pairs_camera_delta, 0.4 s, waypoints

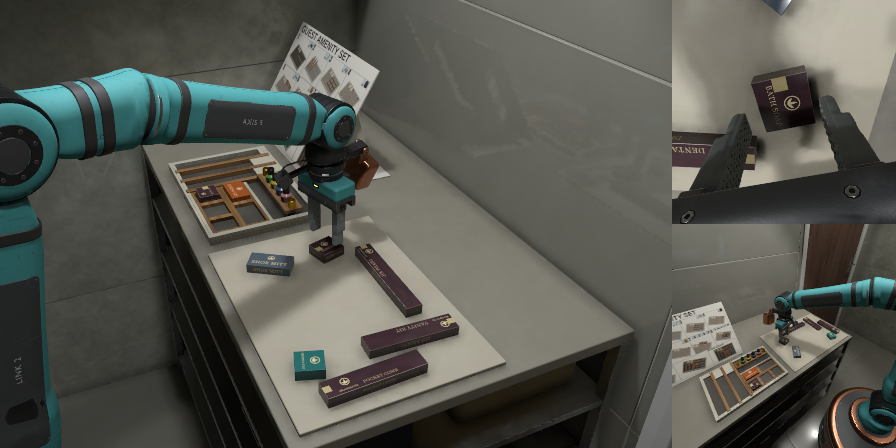R -18 13 1259, 0 85 53, -65 -41 64, 55. Camera 744, 1 -85 -53

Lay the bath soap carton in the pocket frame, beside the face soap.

position x=+0 y=+24 z=+16 rotation rx=+0.0 ry=+0.1 rz=+0.0
